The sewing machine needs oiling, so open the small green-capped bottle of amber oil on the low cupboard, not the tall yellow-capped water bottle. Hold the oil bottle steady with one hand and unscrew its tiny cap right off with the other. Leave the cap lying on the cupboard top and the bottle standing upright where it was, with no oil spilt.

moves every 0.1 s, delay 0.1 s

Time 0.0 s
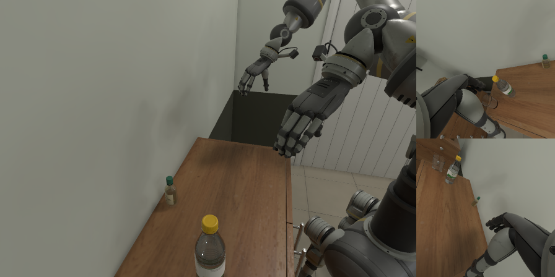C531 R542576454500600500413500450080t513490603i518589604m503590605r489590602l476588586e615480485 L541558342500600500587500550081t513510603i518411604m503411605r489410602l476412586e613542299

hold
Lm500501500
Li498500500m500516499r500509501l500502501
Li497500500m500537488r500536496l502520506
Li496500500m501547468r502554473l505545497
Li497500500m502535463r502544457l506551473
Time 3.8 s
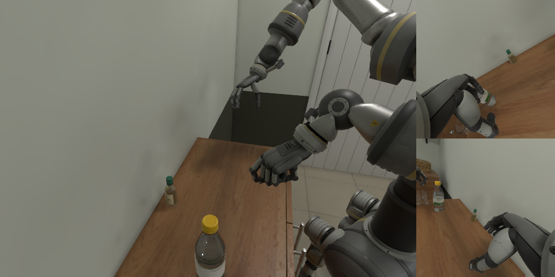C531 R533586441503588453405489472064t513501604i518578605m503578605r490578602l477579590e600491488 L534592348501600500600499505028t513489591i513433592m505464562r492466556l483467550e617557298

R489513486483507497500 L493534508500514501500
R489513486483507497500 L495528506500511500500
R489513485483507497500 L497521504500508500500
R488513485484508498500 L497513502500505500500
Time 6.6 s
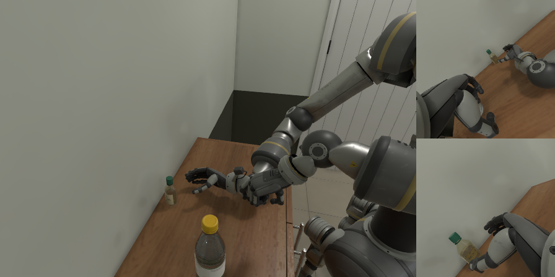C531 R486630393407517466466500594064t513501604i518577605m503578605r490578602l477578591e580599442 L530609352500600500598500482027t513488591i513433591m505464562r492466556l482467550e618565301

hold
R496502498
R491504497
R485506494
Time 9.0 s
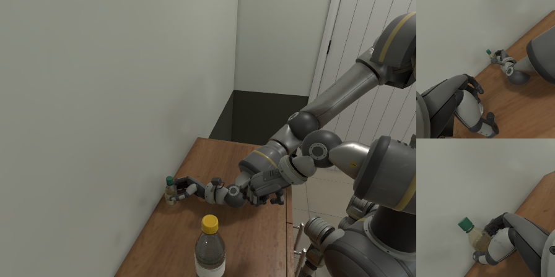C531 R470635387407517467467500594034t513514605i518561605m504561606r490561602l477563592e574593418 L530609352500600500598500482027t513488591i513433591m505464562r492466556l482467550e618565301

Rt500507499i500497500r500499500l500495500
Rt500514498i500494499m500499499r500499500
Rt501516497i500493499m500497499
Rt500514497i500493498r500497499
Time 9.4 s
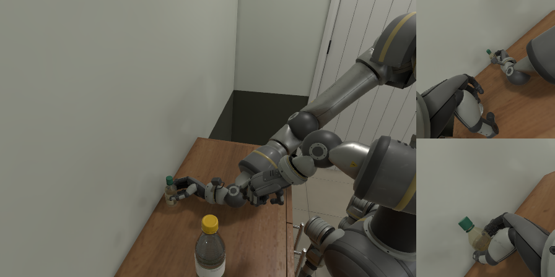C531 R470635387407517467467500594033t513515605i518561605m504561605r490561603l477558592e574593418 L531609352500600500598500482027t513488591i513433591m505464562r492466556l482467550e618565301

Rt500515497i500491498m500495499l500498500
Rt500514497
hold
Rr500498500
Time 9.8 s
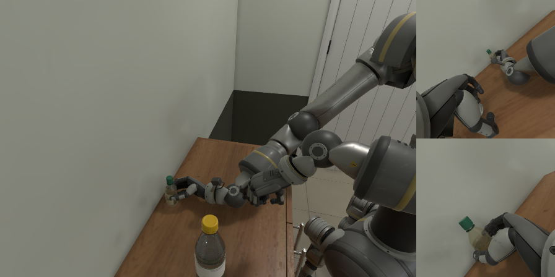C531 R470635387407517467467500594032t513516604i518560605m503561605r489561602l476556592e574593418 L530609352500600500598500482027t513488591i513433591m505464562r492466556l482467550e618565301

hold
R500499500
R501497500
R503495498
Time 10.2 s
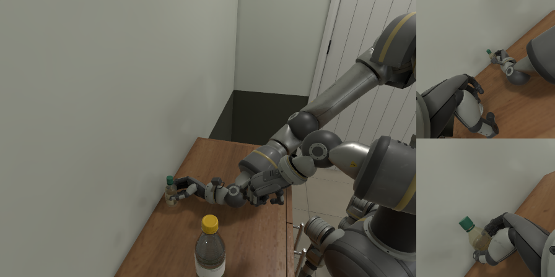C531 R470634387407517467467500594032t513516604i518560605m503561605r489561603l476556592e574593418 L530609352500600500598500482027t513488591i513433591m505464562r492466556l482467550e618565301

R508493496
R515493492
R523494487e506509517
R531494482e508510515
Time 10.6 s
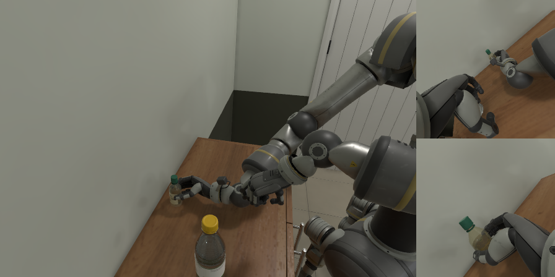C531 R475632384407518467467500594032t513516604i518560605m503561605r489561603l476556592e576595423 L530609352500600500598500482027t513488591i513433591m505464562r492466556l482467550e618565301

R537496479
R539497477
R540498477
R540500477
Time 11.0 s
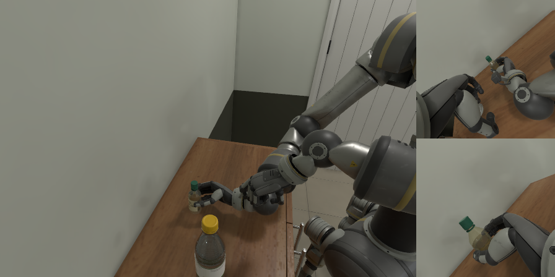C531 R491630375407518467467500594032t513516604i518560605m503561605r489561603l476556592e581601427 L531609352500600500598500482027t513488591i513433591m505464562r492466556l482467550e618565301

R540500476e513509496
R540500476e512508493
R540502477e514509491
R540503477t499515497r501497499e516510489
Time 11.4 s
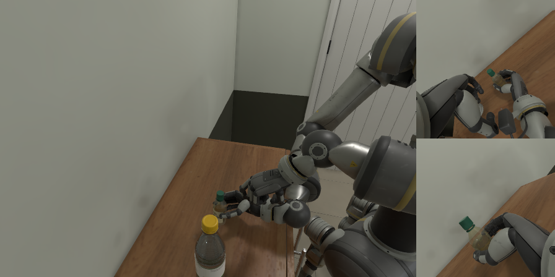C531 R509630364407518467467500594032t513516604i518560605m503561605r489561603l476556592e587605425 L530609352500600500598500482027t513488591i513433591m505464562r492466556l482467550e618565301

R539503478e516509488
R535503480e514507488 L500502500
R528505484 L500505500
R519506488 L500509500
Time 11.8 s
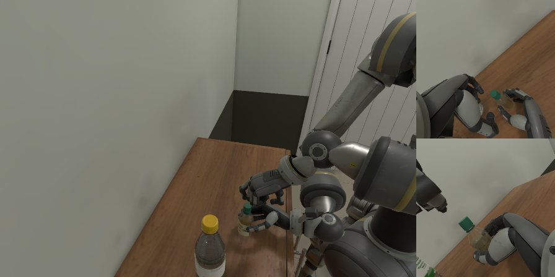C531 R525632355407517467467500594032t513516604i518560605m503561605r490561602l476556592e594609420 L530610352500600500598500482027t513488591i513433591m505464562r492466556l482467550e618565301

R511506493 L501511500501499500500
R505506497 L501511500
R502504499 L500510500
R501502500 L499506500
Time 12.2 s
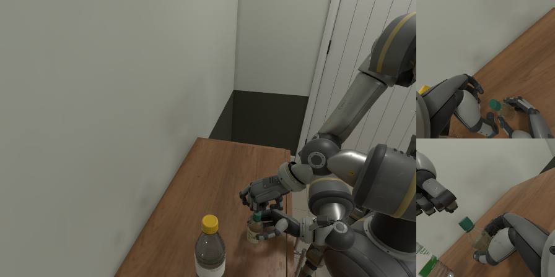C531 R530634352407517467467500594032t513516604i518560605m503561605r490561602l476556592e597611417 L531614352500600501598500483027t513488591i513433591m505464562r492466556l482467550e618568302

L500503500
hold
hold
hold
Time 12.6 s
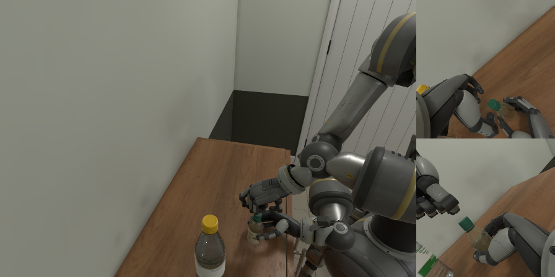C531 R530634352407517467467500594032t513516604i518560605m503561605r490561602l476556592e597611417 L531615352500600500598500483027t513488591i513433591m505464562r492466556l482467550e619569302

Rt502528491i499485496m500492497r500496499 L499503500t500497500i500503500
Rt505544479i499476491m500487495r500494498 L498506500t501495500i501505500
Rt507551469i499470487m501484493r500492498 L498510501499501499500
Rt506550470m501484494l501498500 L499512501t500498500i500501500
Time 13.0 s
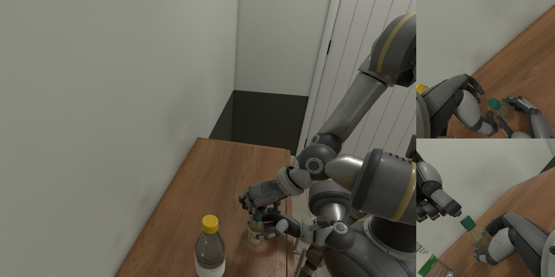C531 R530635353407517467467500594029t514518604i517560605m503560605r490560602l476556592e597611417 L530617352500600500598500482022t514484591i514437591m505464562r492466556l482467550e618569303

Ri499468486m501483493r501492498l501495499 L499512501500500500500t500495498i501507498m500500499r500500499l500500499
R500500500 L500511500t500503500i500501500m500499500l500500499
R500501500i499468486m500483494r501492498 L500508500t500501500m500499500l500501500
R500503500 L500505500t500501501m500500501l500500501
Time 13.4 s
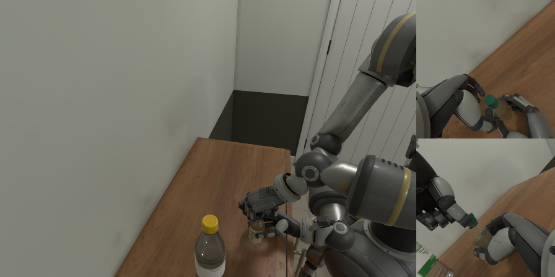C531 R530634353407517467467500594004t516534600i518547602m504554603r490557601l476554592e597611417 L530622352501600500598499482019t514483590i514441591m505463562r492466555l482467550e618571304

R500505500t501529481i499484493m500491497r500493498l504492498
R500506500500500499500t500528482m501492497r500493498
Rm501491497r500493498 L499501499
R501507500i499483492r500493498l505493498
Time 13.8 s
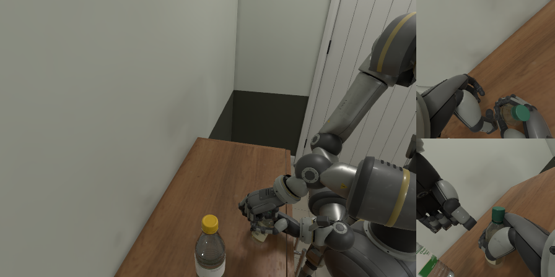C531 R530634353407517467467500594000t517537599i517545601m504548602r490555601l475553591e597610416 L530623352501600500598499482019t514482591i514439591m505463563r492466555l482467551e619572305

hold
hold
Rt498530481r501492498
hold
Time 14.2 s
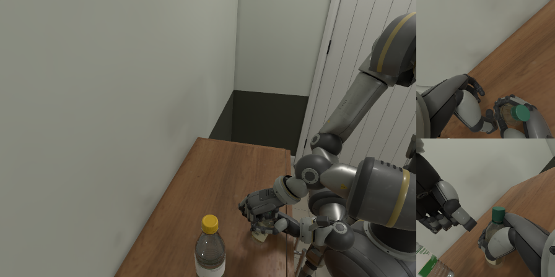C531 R530634353407517467467500594000t518536599i518544602m504546602r490554601l476553591e597611417 L530623352501600500598499482019t514482591i514439591m505463563r492466555l482467551e619572305

L498499499
hold
Rt497530481i499485493r500492497l505493498
hold
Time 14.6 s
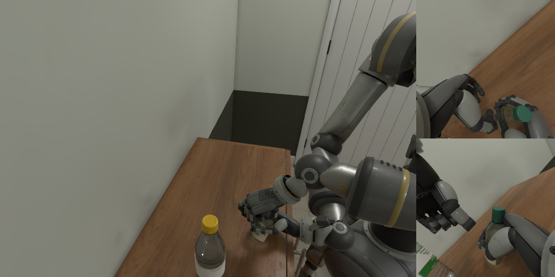C531 R530634352407517467467500594000t517536599i518544602m504546602r490554601l476553591e597611417 L530623352501600500598499482019t514482591i514439591m505463563r492466555l482467551e619572305

hold
R500503500 L498493499t500504500i500496500e498493497
R500500499i500484492r501491497l506494498 L498485499t499506500i499495500
R499500498502500497500 L497475498
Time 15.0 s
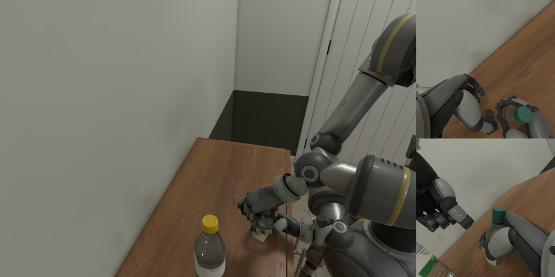C531 R529634353407518467467500594000t516536600i516544602m504545602r490554601l476553591e597611417 L529621352500600500598500482022t514484591i514437591m505463563r492466555l482467551e618571304

R498500497504500494500 L497468498
R496501497507500492500i499486493l506495498 L498471499i500499500
R495501496509500489500t499530482r500491496 L499481499
R495502495510500487500e493494493 L499491500
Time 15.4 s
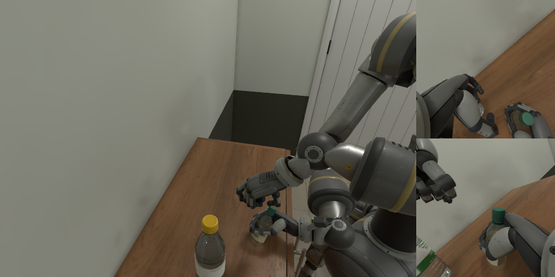C531 R528634351410529469466496594000t515536600i517544602m504543601r490553601l477554591e596610416 L529609351500600500598500482027t513488591i513434591m505463563r492466555l482467551e617565302

R495503495511500487500t500531481i499483492m500495498 L499498500
R495503496511500487500t500532480i500482492l505495499
R495504496511500486500i499482491 L500501500
R495504496511500487500t500532479i499483491m500495498r501493497l505496499
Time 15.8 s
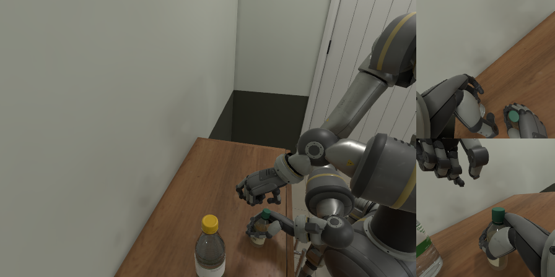C531 R526636349418551476465487593000t514536600i517544603m504541600r490552600l477554591e594608412 L528608351501600500598499482028t513488591i513434591m505463563r492466555l482467551e616564302

R495504496510500489500
R497503497507500491500i499482491
R498503498505500493500t501532479i499482491
R498502499504500495500m499496498
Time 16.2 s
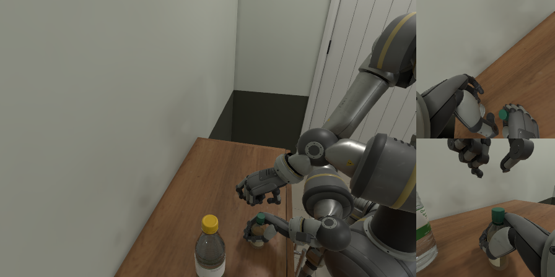C531 R524637348427567484462481591000t514537600i517544603m505539600r490551600l477555591e592605407 L528608351501600500598499482028t513488591i513434591m505463563r492466555l482467551e616564302

R498502499502500497500i499481490
R499501500501500499500
Rt502530480i498480489r500499501
R500500500t504527480i497474484m501495498l498503501
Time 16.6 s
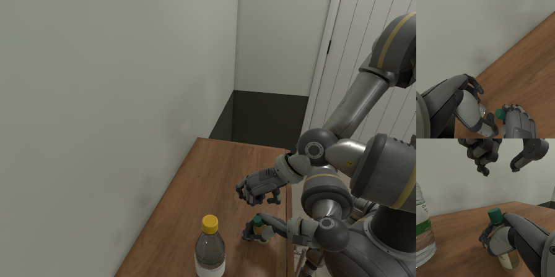C531 R524638348430570486462480590000t512544598i518544604m503538600r490547598l481551590e591604406 L528608351501600500598499482028t513488591i513434591m505463563r492466555l482467551e616564302

Rt504526481r500500501
Rt504523484i498481489m501491495r500498500l498501500
Rt503524482m500489492r500498500l498500500
Ri498485491r500498500
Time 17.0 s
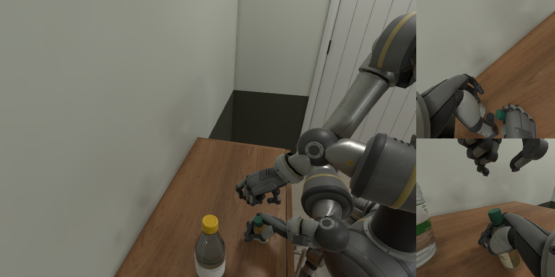C531 R524638348430570486462480590000t512546598i517536601m504536599r490547600l479553591e591605406 L528608351501600500598499482028t513488591i513434591m505463563r492466555l482467551e616564302

Rt505525481i498484489m500493496r500498500l499500501 L501501500
Rt505524483i498484490m500494498r500498500l501498500
Rm500494497r500498500
Rt506524483r500498500l501497499
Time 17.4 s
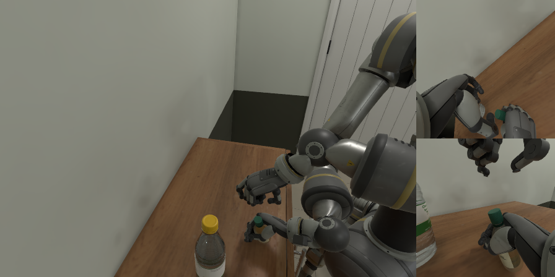C531 R524638348430570486462480590000t511547598i517536601m504535598r490545600l478553591e591604406 L528608351501600500598499482028t513488591i513434591m505463563r492466555l482467551e617564302

Rt506524482m500493496r500498499
R500500500499500501500r500498499
R501499501497500504500r500498500
R503498502495500507500
